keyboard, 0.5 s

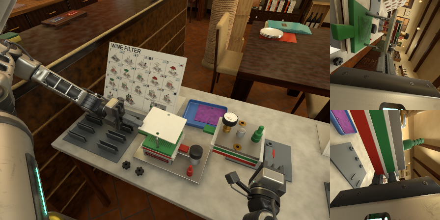R 290 467 301, 41 0 91, 3 -100 -1, 11. L -96 487 432, 91 13 -40, 12 -99 -5, 3. Base. Camera 662, -1 70 72, 100 1 0

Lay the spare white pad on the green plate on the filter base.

R> x11 L> a1 f5 w1 x3
